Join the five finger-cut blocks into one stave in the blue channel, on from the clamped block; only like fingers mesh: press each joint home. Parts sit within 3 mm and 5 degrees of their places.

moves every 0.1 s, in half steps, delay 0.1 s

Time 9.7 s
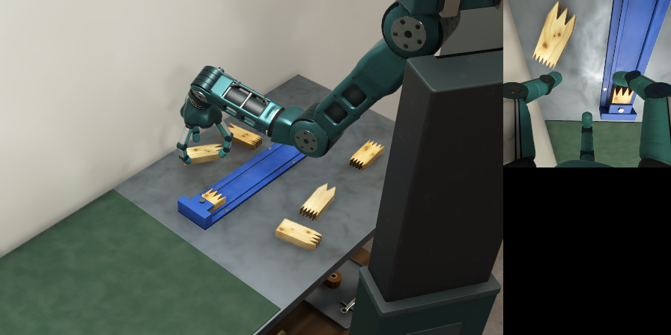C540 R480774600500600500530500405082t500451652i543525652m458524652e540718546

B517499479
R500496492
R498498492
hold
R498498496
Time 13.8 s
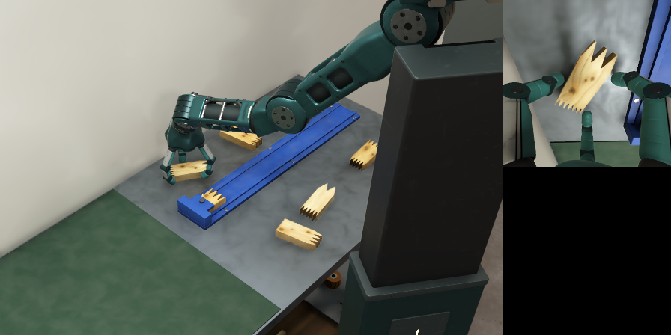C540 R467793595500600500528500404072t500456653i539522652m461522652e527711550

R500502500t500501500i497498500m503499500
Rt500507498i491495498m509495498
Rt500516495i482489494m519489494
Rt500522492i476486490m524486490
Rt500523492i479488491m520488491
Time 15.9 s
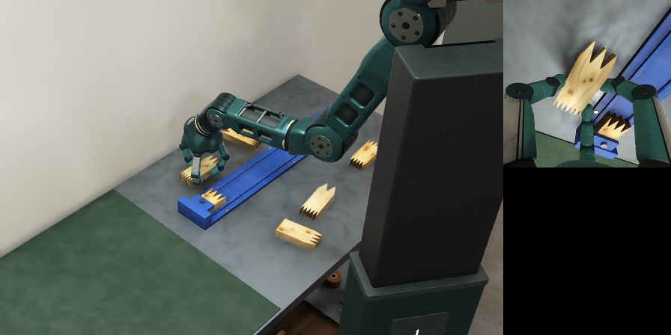C540 R477791591498600502573503432048t500459653i524514650m476514650e547723543

Rt500527492i484489492m516489493
R502500500i484489492m516489492
Ri484489492m515489492
R502506500i484489492m515489492
R500514500i484489492m515489492
R500516500498498500500t500526492i485489492m515489493
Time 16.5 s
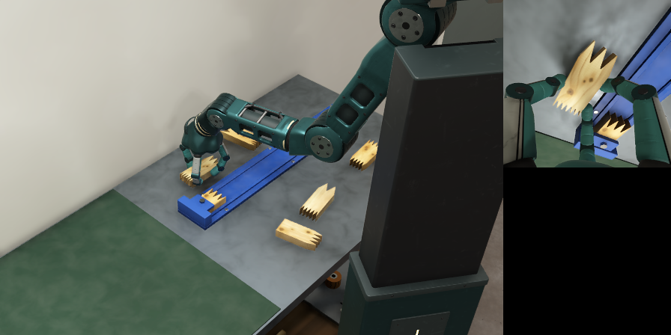C540 R477792591498600502573503432048t500459653i524514650m476514650e547723543

R500512502t500520495i488491495m511492495
Rt500507499i496497499m504497499
Rt500499500i501500500m499500500
Rt500499500i501501500
Rt500499500i502501500m498501500
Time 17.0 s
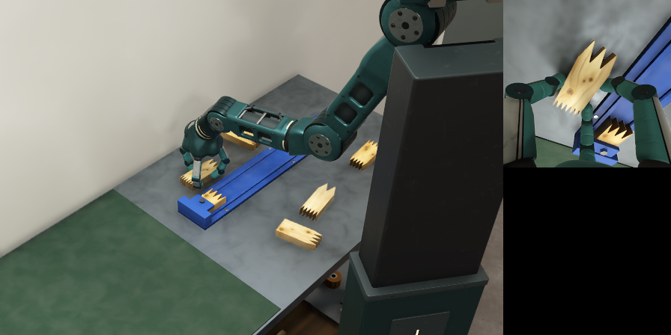C540 R477794591498600502573503432051t500456653i525515651m475514651e547723544

Rt500499500i502501500m498501500
Rt500496499i507504500m493504500
Rt500489499i517510501m483510501
Rt500492500i514508502m485509502
Rt500497500
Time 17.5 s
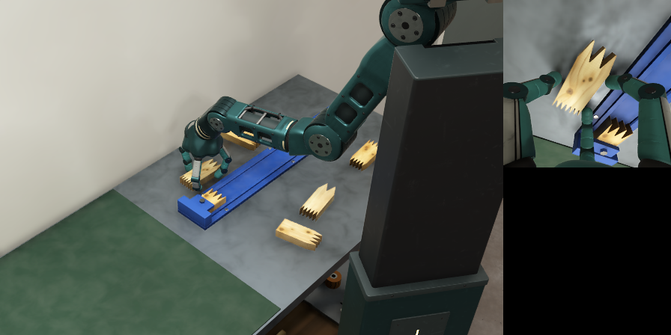C540 R477794591498600502573503432079t500447652i539523652m461522652e547723544

Rt500503500
Rt500504500
Ri501501500
hold
hold
R500488500500510498500
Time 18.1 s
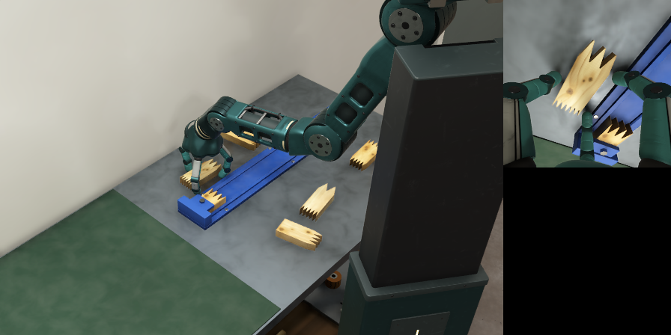C540 R477794591498600502573503432082t500450653i542524653m458524652e547723544

R496476502498520496500
R492470506494536496500
R492470508492550496500
R492474508494562496500
R490480510496568496500
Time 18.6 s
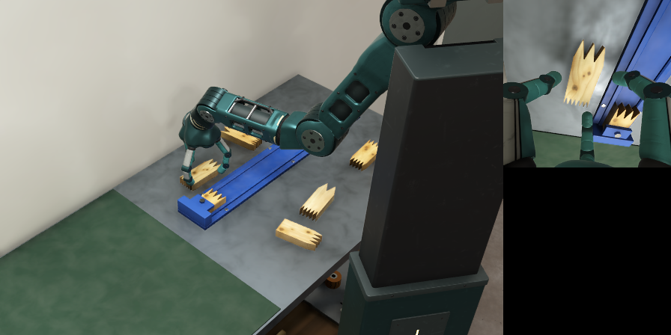C540 R476787592500600498550498414082t500450653i542524653m458524652e543721545

R490486510498570496500
R490492508502568498500
R490500506504562500500
R490504506506554500500
R492506506504540500500
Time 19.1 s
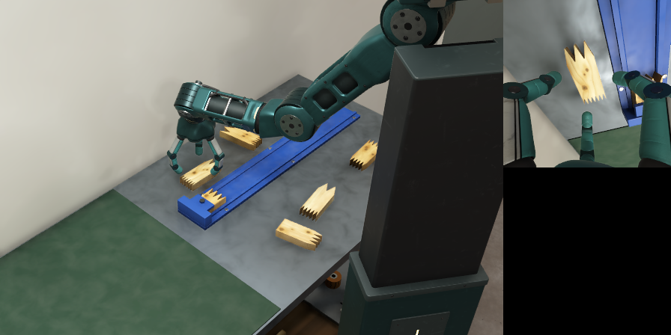C540 R474786594500600498488498401082t500450653i542524653m458524652e529713549

R494508504504526500500
hold
hold
R500498500500500500500
hold
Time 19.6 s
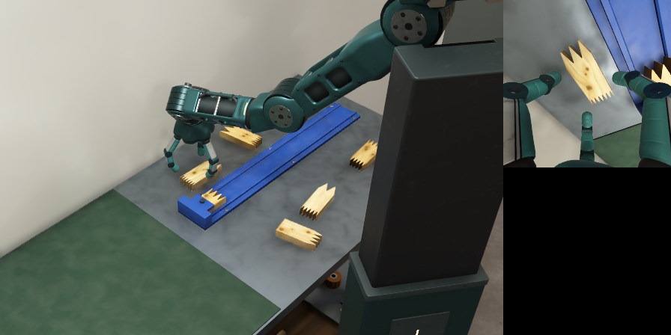C540 R473787595500600500477500403082t500450653i542524653m458524652e525710550

R500502500
R500510502
R500518504
R500524504
R500528502t500503500i498499500m502499500
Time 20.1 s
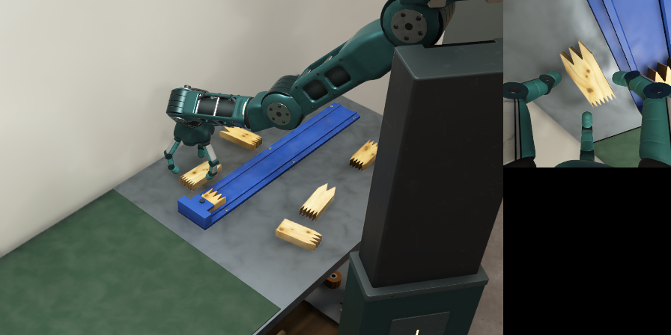C540 R473790595500600500477500403082t500450653i542524653m458524652e524708551

R500524500t500508500i493496500m507496500
R500516500t500512500i490494500m510494500
Rt500512500i490494500m510494500
R500502500t500502499i497498499m503498499
Rt500508498i489494497m511494497
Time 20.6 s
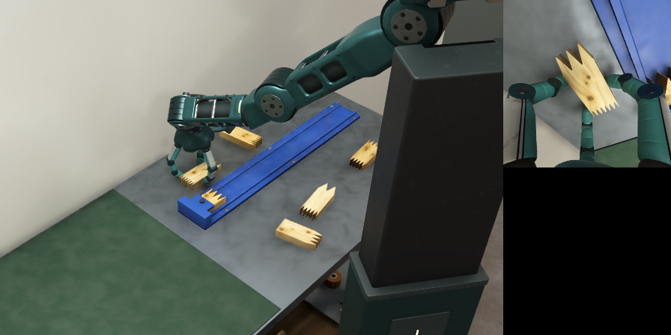C540 R473794596500600500477500403061t500462653i534520653m467519653e521705553

Rt500515495i479488492m520489493
Rt500521493i473484489m525486490
hold
Rt500515495
Rt500512496i473484490m516491493
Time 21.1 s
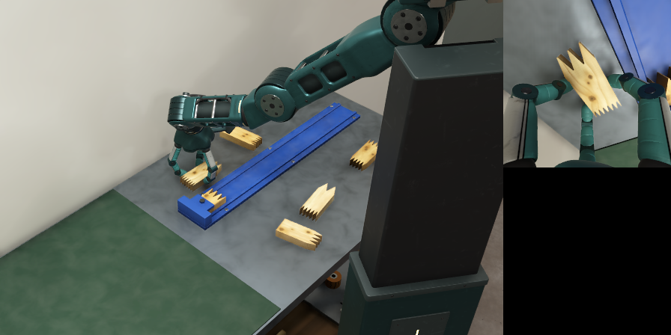C540 R473794596500600500477500403049t500470650i535520652m476514650e521705553

Rt500510496i473485490m513493494
Rt500508497i475485491m511494496
R500498502500500502500t500507498i476486492m509495497
R504488508498508504500i477487492
R510478514498520508500t500506498m508495497
R514472518496536514500i478487493
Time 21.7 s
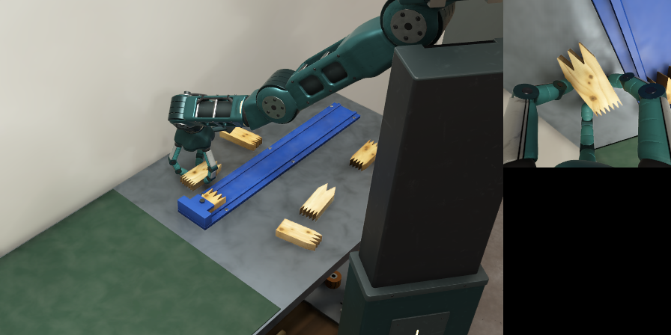C540 R473792597498600499473499404049t500471650i536521653m477513650e524708553

R516470518492550520500
R516470518490562524500m507496497
R514472518488572526500t500506498
R510474518488576528500
R506478518488576526500i479488493
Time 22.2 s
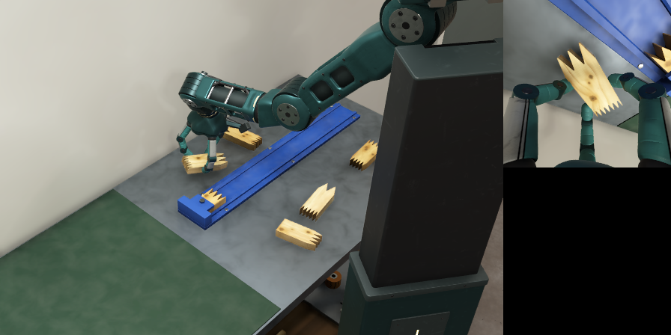C540 R476784601477597499430482431049t500470650i536521653m477513650e532712555

R504480518488576524500
R500482516486578524500
R498484512484578522500
R498486508484578520500
R498486500484578518500
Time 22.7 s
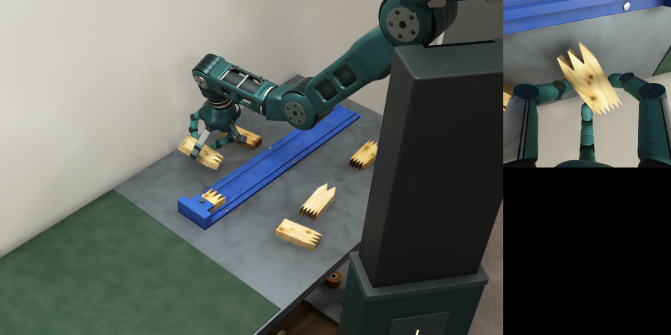C540 R476779605459590511409459495049t500470650i536521653m477513650e536713558

R502490492482578516500
R508492484482580512500
R518494478480580508500
R528500470476578506500
R536504464474578504500
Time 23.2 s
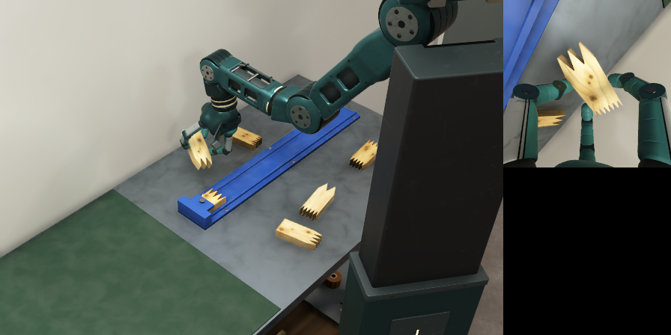C540 R478777602462589526435454561049t500470650i536521653m477513650e540717555

R548512458472578498500
R556516458470576494500
R564522458468574490500
R566526458466572486500
R562530462466562484500
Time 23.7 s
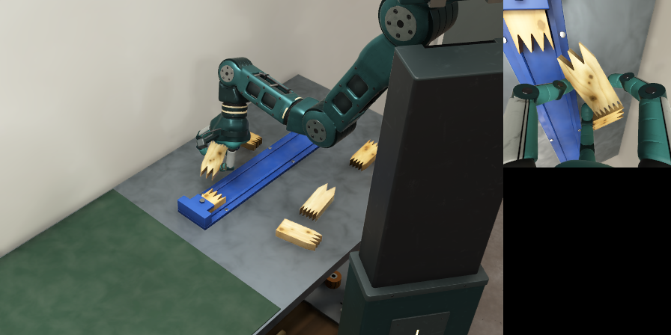C540 R492781591484596521491478597049t500470650i536521653m477513650e549722551

R552532470468548486500
R536528478476534490500
R520522488486522494500
R510512494494510498500
hold
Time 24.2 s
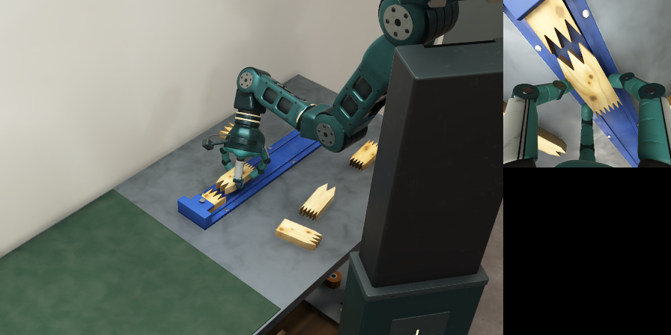C540 R503788584497600503524498597049t500470650i536521653m477513650e553723551

R500500500500500500500
hold
hold
R498502502
R496506502502500500500
R496510500
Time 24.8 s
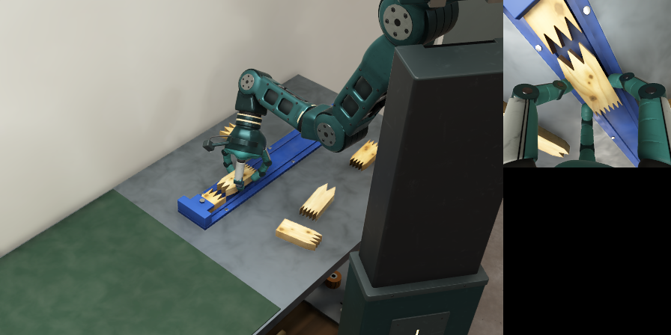C540 R503789584497600502524498597049t500470650i536521653m477513650e553723551

R496512496
R496512494
R494508494
R492504490
R490502488
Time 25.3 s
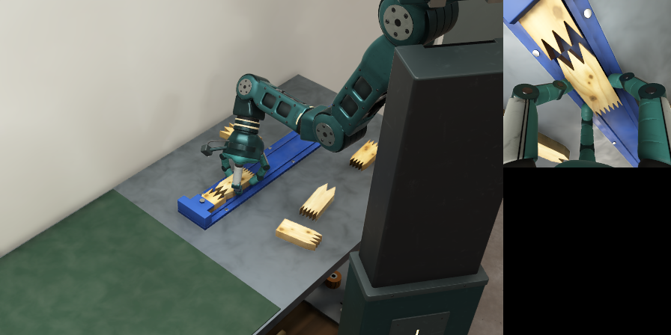C540 R502792583497600503524498597049t500470650i536521653m477513650e552723551

R488500486
R488500488t500508497i475486492m510494496
R488500488t500511495i472484489m514492493
R488500488t500512495i471483488
R488500486m514492493
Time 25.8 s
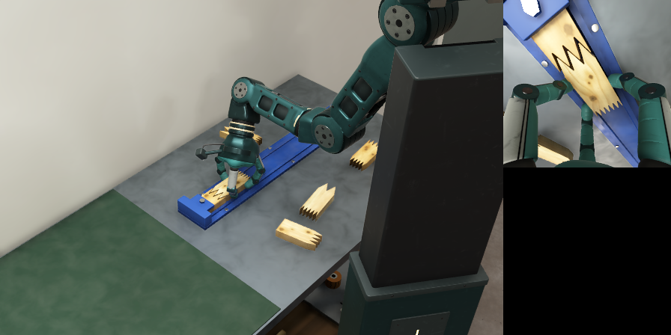C540 R499792580497600503524498597048t500471650i536521653m478513649e551723549

R486500486
R482500482
R478500478
R474500476
R472500476498496502500
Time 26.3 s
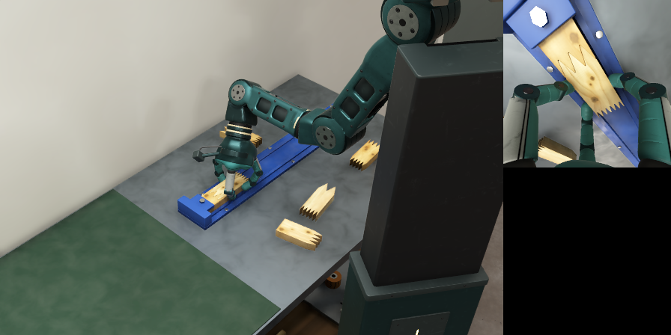C540 R498792578498600504526497597045t500475649i537521652m480512648e551723548

R474500478
hold
hold
R484498492t500503499i470483490m508495497
R492498500t500502499i472484491m507496497
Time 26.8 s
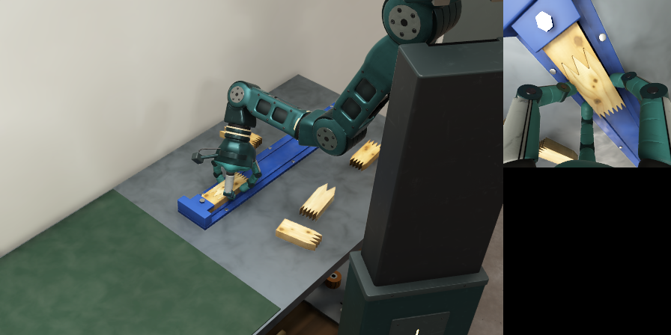C540 R497792577498600504525496597042t500477648i538522652m481511648e551723548

R498498508
R502500512t500501499i473485492m505497498
R502500512t500501499i474485492m504498498
R502500512
hold
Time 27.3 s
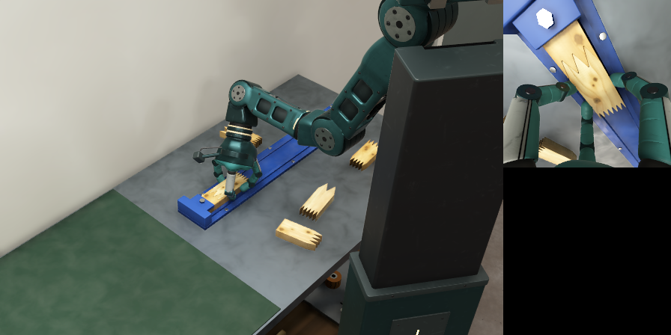C540 R498792577497600503524498597043t500476649i539522653m482510648e551723549

Ri473484491m505497498
Rm505497498
R496500502t500496501i480488495m499501501
R492500498t500484503i494496499m486508504
Rt500476504i503502500m477513505
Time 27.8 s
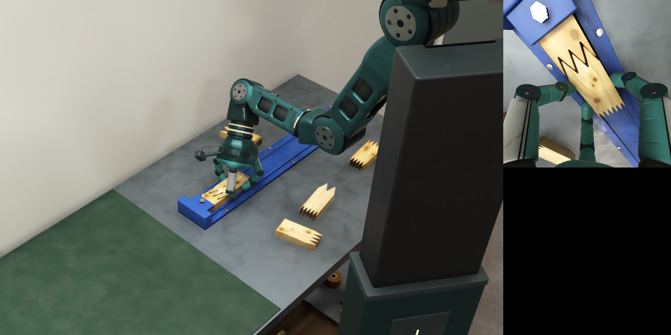C540 R498792578497600503524498597046t500474649i538522653m480511648e551723549

Rt500478503i506503500m477513504
R502498500t500483501i507504500m481511501
R502496500t500490500i504502500m486508500
R502486500t500499500
R498476500502498500500t500503500m501499500
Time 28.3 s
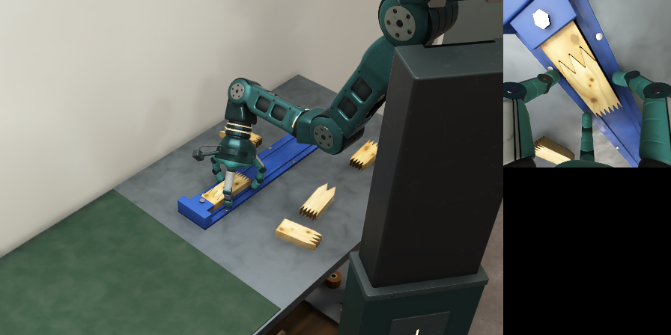C540 R497791578497600503524498597088t500447652i543525653m454526652e551723549

R484466508508488504500t500504500m505497500
R468460516516476508500t500503500
R454462528526462512500
R448472536534448514500
R444480544540438516500
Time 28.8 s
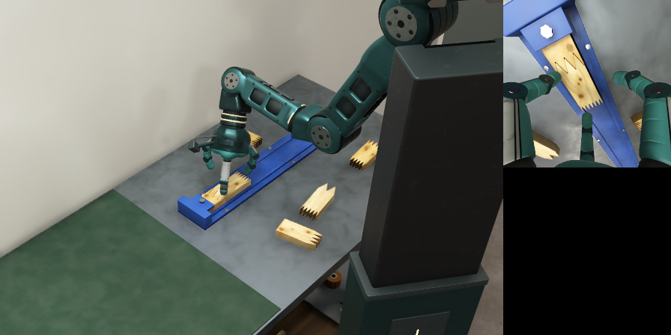C540 R492782582491599513508488599084t500450653i543525653m456525652e548722549

R446484550542432516500
R454486556540430512500
R464488560538428510500
R474490566536426506500
R488492566534424502500
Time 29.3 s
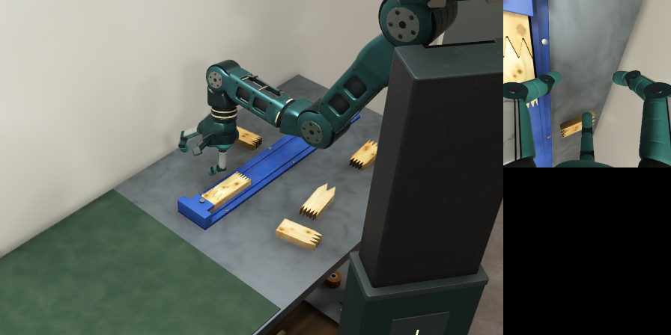C540 R477778598461586533451450572083t500451653i543525653m457525652e543719552

R498492566532422500500
R508496562530422496500
R516498560528422494500
R522500558528422492500
R530502554526422488500
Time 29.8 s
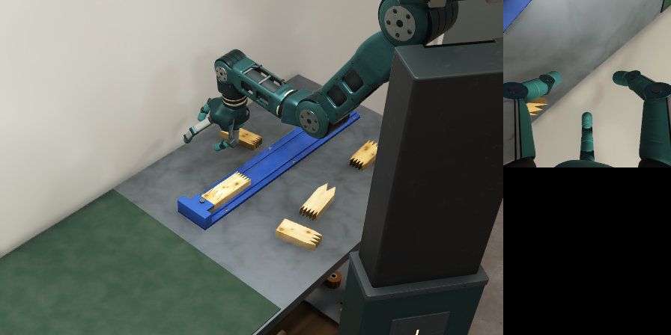C540 R477776613444579523422440516083t500451653i543525653m457525652e544718557

R536504550526424484500
R538504548524424484500
R538506542522422482500
R538506538522422480500
R538506534524422478500
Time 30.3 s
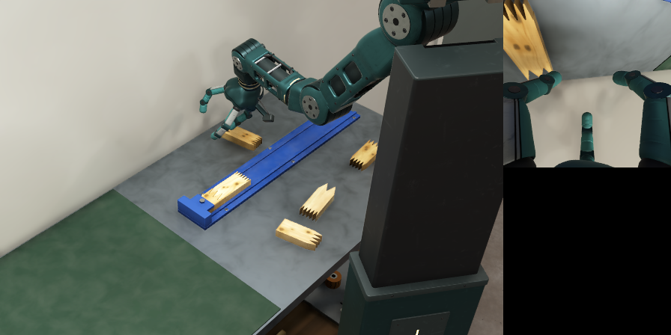C540 R488778627447585498431456442083t500451653i543525653m457525652e546714566

R536508530524424478500
R532508526522424478500
R530506522522424476500
R526508518524424474500
R520512514524426474500
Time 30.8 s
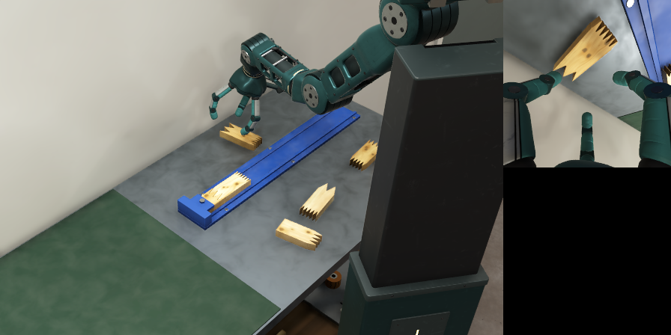C540 R496780633469594488475480405083t500451653i543525653m457525652e546712569

R516514512524428474500
R510518510522436478500
R506522508518446480500
R504522510514460486500
R502518510510474492500
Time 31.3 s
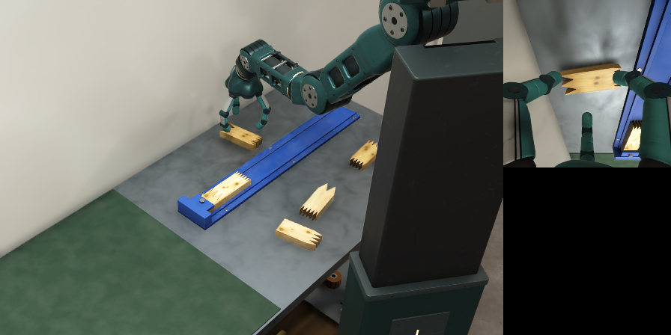C540 R501785637497600497536498407083t500451653i543525653m457525652e545712569

R502512506504488496500
hold
hold
hold
R500508498
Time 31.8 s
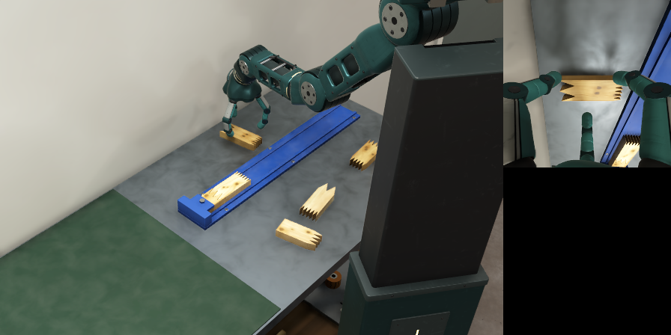C540 R501787638500600500544500410083t500451653i543525653m457525652e545711570

R500518498
R500526500
R500528500t500503500i498499500m502499500
R500524502t500508500i493496500m507496500
R500516500t500512500i490494500m510494500
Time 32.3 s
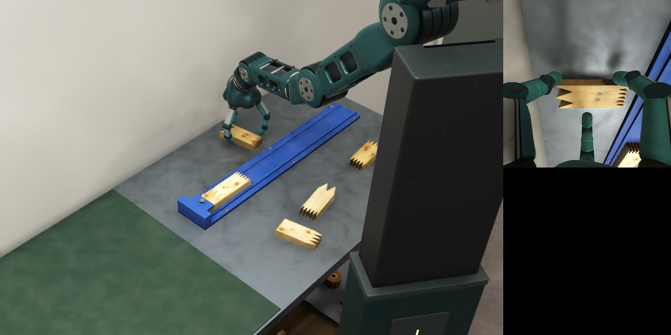C540 R501792638500600500543500410081t500452653i542524653m458524652e544710571

R502508500t500512500i490494500m510494500
Rt500503500
Rt500506498i492495498m508495498
Rt500514495i483490494m518490494
Rt500522493i475485489m527485489
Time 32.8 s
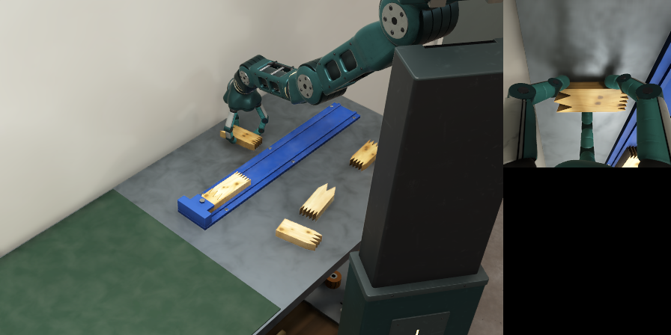C540 R501794638500600500543500410058t500464652i532518652m466520652e543709573

hold
Rt500514495
Rt500508497i489494495m527485490
Rt500504498i493496497m524486492
Rt500503498i496497498m522487493
R500498500500502500500t500501499i498499499m520489494
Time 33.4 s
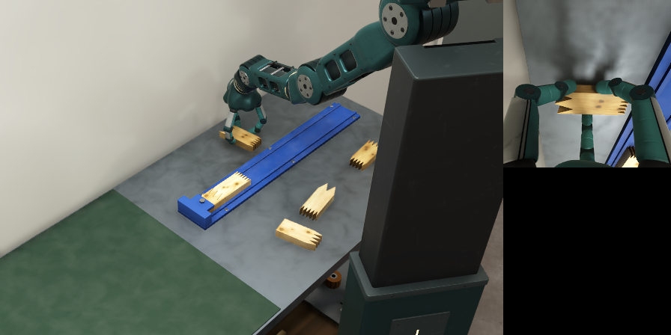C540 R501794638500600500543500410046t500474650i520512648m463522653e543709573

R502490492500510500500m519489495
R504480482498520498500t500503499i496498499m521488494
R510470470496536498500t500504499i494497498m522487493
R516462462496550498500t500505499m523487493
R522462452496562498500
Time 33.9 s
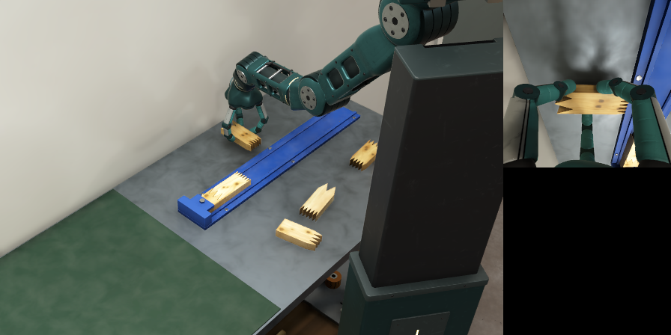C540 R503788632501600498520498402046t500473650i521512649m463521653e545714565

R524462446498572498500t500504499m522487493
R526470440500578500500t500503499i496497499m521488494
R528480436500580500500
R532492432502582500500t500502499i497498499m519489494
R532500432502582500500t500501499i498499499m519489495
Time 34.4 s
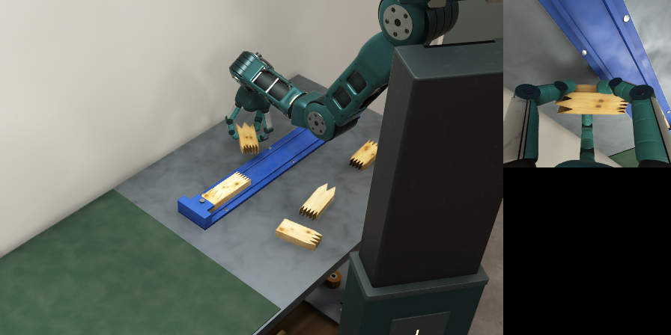C540 R510781617498600499453498412047t500473650i521512649m463521653e549721554

R530510434502578500500m518490495
R526516440502574502500
R522524450502566502500t500503499i497498498m520489494
R518530458502554502500t500504499i495497498m521488493
R512528470500538500500m522487493
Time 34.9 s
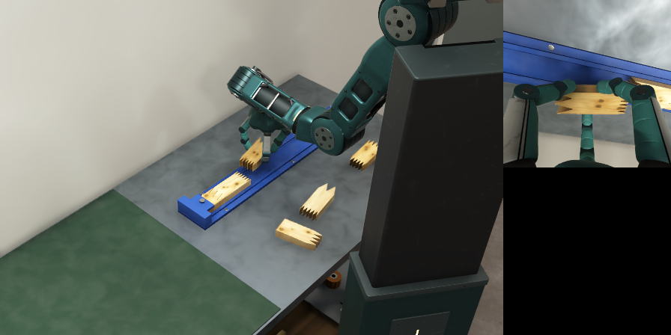C540 R516785603497600504412499453047t500473649i521512649m463521653e551723549

R508522480500524500500t500504499i494497498
R502512492500512500500
R502504498498504500500i495497498
Rt500503499m521488494
R500500500i496498498
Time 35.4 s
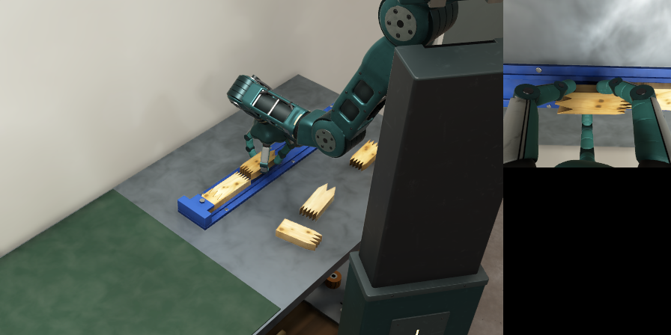C540 R518788600497600504406499467046t500473650i521512649m463521653e551723548

hold
R498504498500500502500t500502499i497498499m520489494
R496508498502500504500
R498512496
R498512496t500503499i496498498m521488494
R494510494
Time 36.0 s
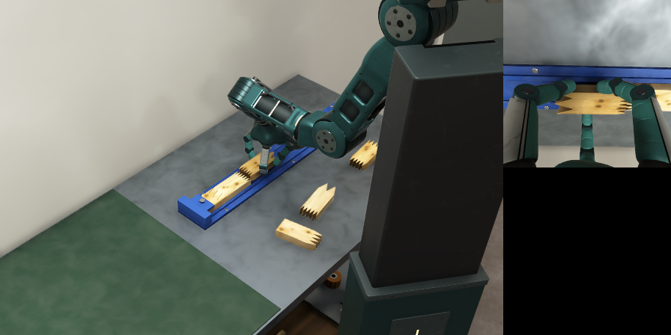C540 R517790599495600505406497467047t500473649i521512649m463521653e552724547

R492508492
R490506492t500504499i495497498
R490502490t500506498i492495497m525486492
R490500490t500510496i488493495m529483489
R490502490i487493494
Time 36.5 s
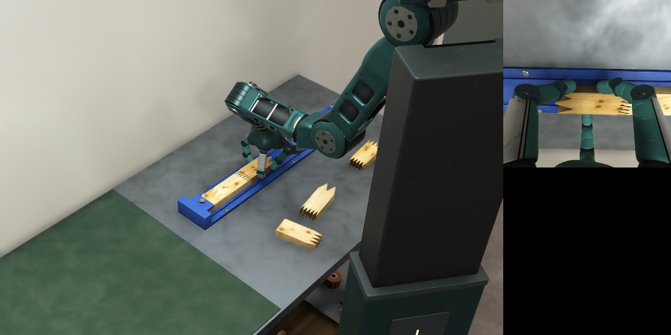C540 R515792597495600505406497467046t500473649i521512649m463521653e551724547

R488502488m530483488
R484500484
R480500480
R476500476
R472500474
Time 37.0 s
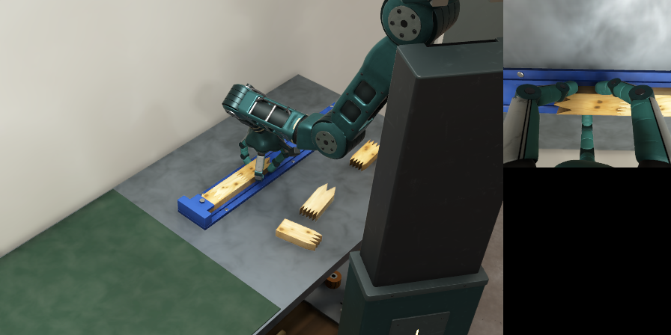C540 R514792596496600505405498468043t500477648i519511648m462522653e550724546

R468500474
Rt500503499
Ri493496496
hold
hold
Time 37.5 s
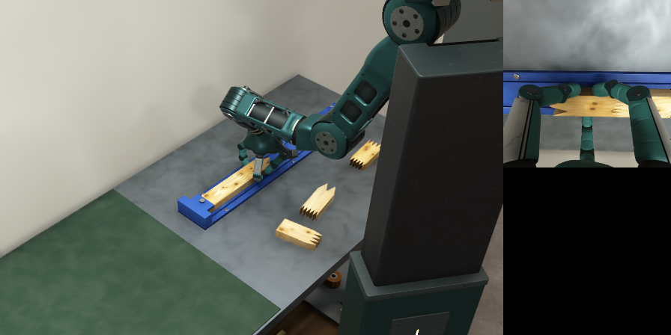C540 R514792594497600506405499469039t500481647i515509647m460523652e549723545

R482498492t500501500i495497497m532481489
R490498500t500500501i496498498m531482490
R494500506t500499500i497498498m530483490
R498500510t500498500m529483491
R500500510t500498501i497498499m528484492
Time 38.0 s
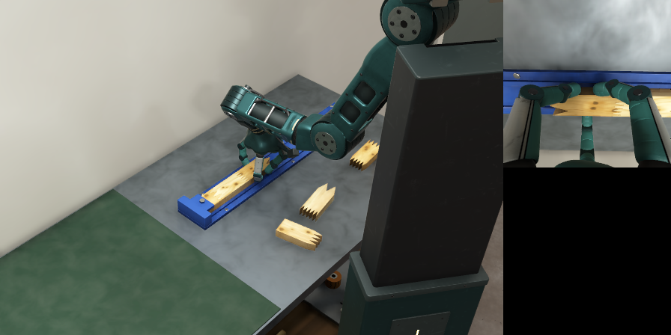C540 R514792594496600505405498467040t500481647i517510647m460523653e550724546

R500500508500500502500
R500500508t500499501i495497498m528484491
Ri496497498
Rt500498500i496498498m527484491
R498500506t500492503i503502501m521488495
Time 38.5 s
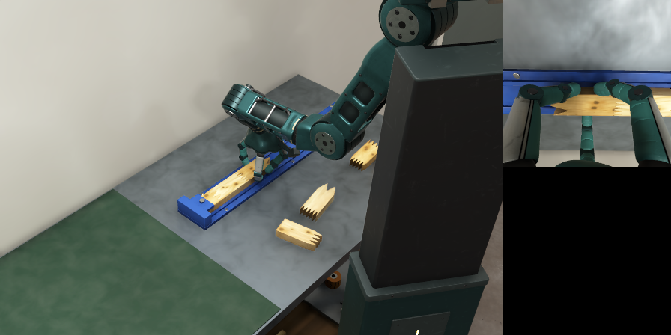C540 R514792595495600504406497467040t500481647i517510647m461523653e550724546

R496500504t500480505i515509504m507496498
R496500502t500473505i524514505m498501500
R498500500t500476503i524514504m495503500
R502500498t500481502i520511502m493504500
R502496498t500488500i515509501m496502500
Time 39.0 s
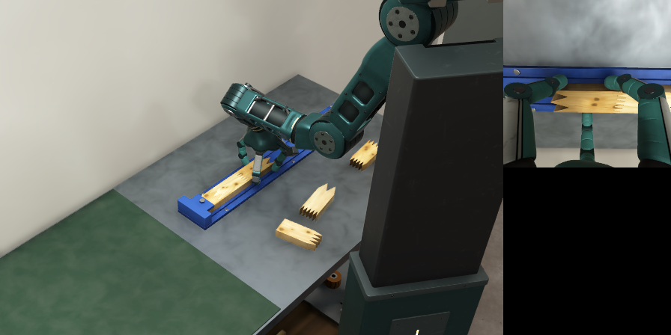C540 R513791595495600505405497467071t500455652i535520651m460523653e550723546

R502488498t500499500i509505501m499501500
R504478498t500504500i499499500
R518472490500498500500i495497500
R534470480500494500500
R554472464498490498500i497498500
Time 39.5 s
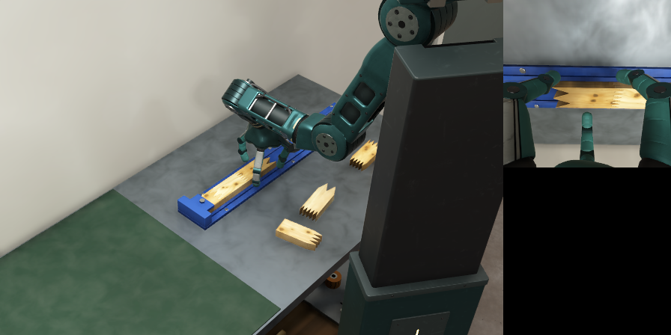C540 R514787594495600505406497467086t500449653i546527653m457525653e552724545

R568476454498490498500
R578484446498490498500
R584494440498490498500
R584502440498490496500
R580506442498492496500
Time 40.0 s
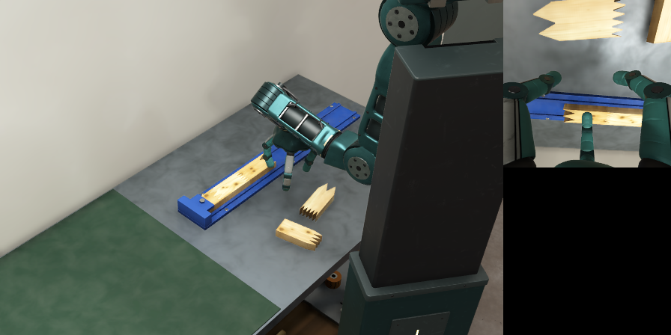C540 R532782582496600503409497459084t500450653i543525653m457525653e569729531

R570514448496494496500
R558518454496496494500
R538518468
R522514482
R510510492
